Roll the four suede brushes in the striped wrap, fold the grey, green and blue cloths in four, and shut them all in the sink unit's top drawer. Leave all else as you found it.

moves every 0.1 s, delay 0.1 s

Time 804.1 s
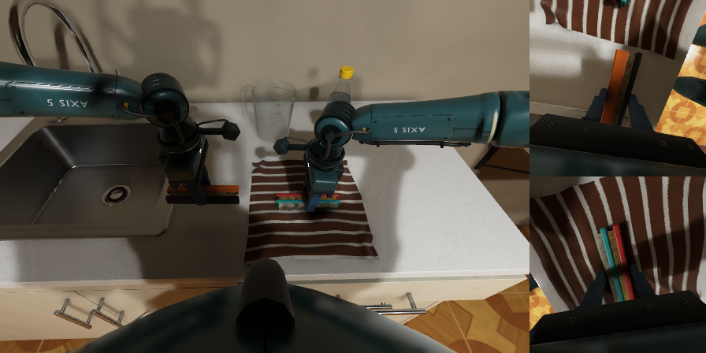C548 R528621341491600500500500600045e596542308 L470606335509600500500500400038e402529302 E500548

R502486499
R503482499
R504485499500501500500 L500500501
R506491498500502501500 L501500501
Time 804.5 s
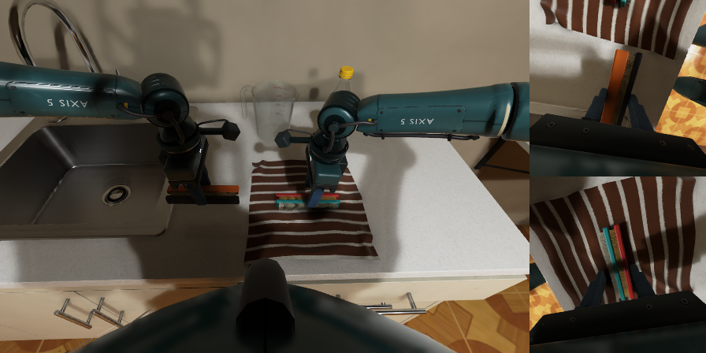C548 R529615341491600500500500600045e598538307 L470606335509600500500500400038e402529302 E500548

R509494497501505501500 L502500501
R512494495501508501500 L503499501
R515495493501510502500 L504499501
R518495492502512502500 L505500501
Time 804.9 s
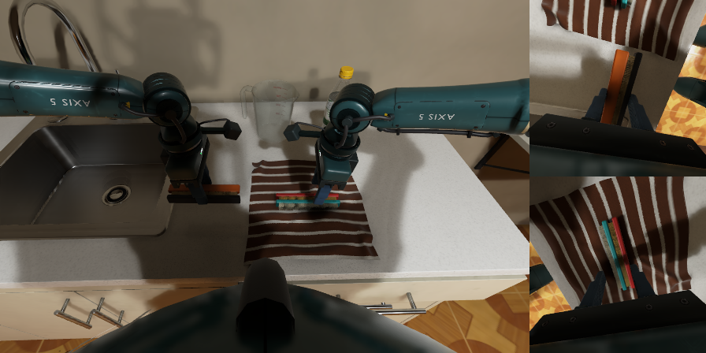C548 R533612339490599502509499600045e604537303 L471606335509600500500500400038e403529302 E500548

R520496490502514502500 L506500501
R520496489503515503497 L507500502
R521496489503516503500 L507500502
R522497488502516503500 L508500502
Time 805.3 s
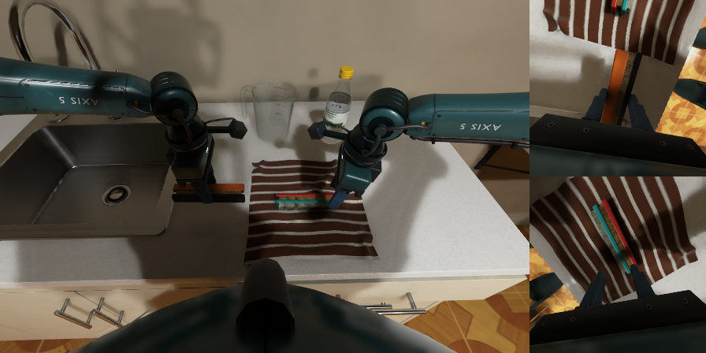C548 R543610334487599510534495594042e615537294 L474606336509600500500500400038e406529304 E500548

R522498488502517503500 L509500502
R521498488503517503500 L509500502
R520499489503516503500 L510499502
R518500489503516502497 L511499502
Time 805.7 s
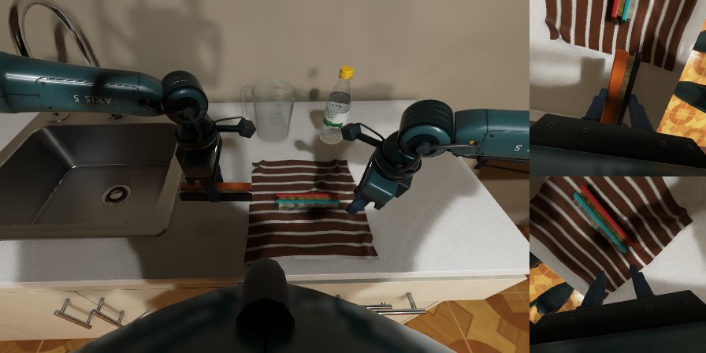C548 R551609330485597517554493584042e624538283 L478606337509600500500500400038e409529306 E500548

R517500489502516502500 L514500502
R516500490502515503500 L518500502
R517500489503516503500 L524501502
R517500488503517503500 L529501503
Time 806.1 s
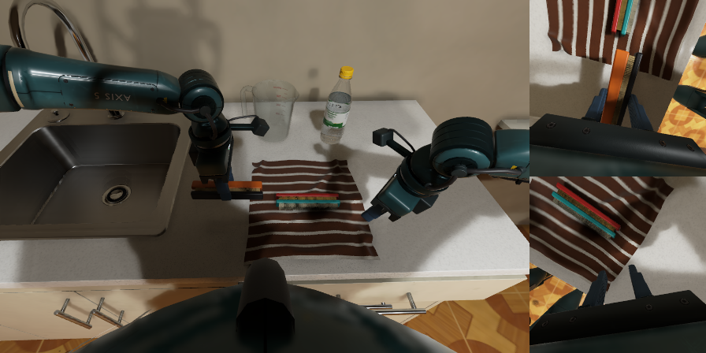C548 R559609325487596525573493568039e630539273 L485606338509600500500500400038e416530309 E500548

R517500488503517503500 L534501503
R516500488503517503496 L537501503
R514500489502516503500 L537501503e536501509
R512500490502516503500 L536502503
